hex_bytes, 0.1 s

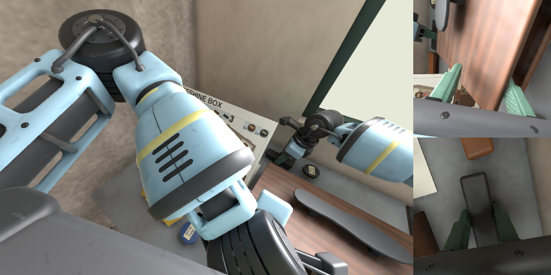R 287 484 356, -19 97 15, 65 0 76, 34. L 122 358 111, 36 82 45, -50 58 -65, 59. Base. Head 17 46. Camera 510, 0 72 69, 100 0 0

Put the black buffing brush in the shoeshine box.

80780178B800800800FE2800800800800800800788800800800800800
